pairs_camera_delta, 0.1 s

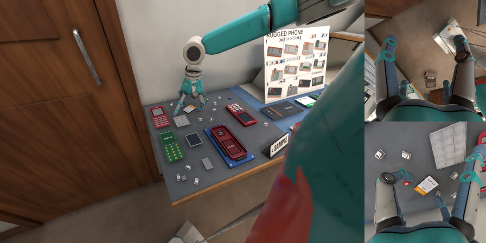R 36 -66 558, -2 72 69, -73 -48 49, 60, tips 0 -37 117, 94 0 110, 0 37 118, -95 0 110. L -407 -55 7, 0 73 68, 71 -48 52, 126, tips 0 73 123, 73 0 123, 0 -73 123, -73 0 123. Base. Head -45 43. Camera 1163, 0 -73 -68

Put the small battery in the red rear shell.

R: position x=+1 y=+2 z=-2 rotation rx=+0.0 ry=-19.7 rz=-19.2 grip=+1 thumb thumb_x=+0 thumb_y=+0 thumb_z=+0 index index_x=+3 index_y=+0 index_z=-3 middle middle_x=+0 middle_y=+1 middle_z=+0 ring ring_x=-2 ring_y=+0 ring_z=-2 | L: position x=+0 y=+0 z=+0 | base forward=+0 left=+0 turn_left=+0.0
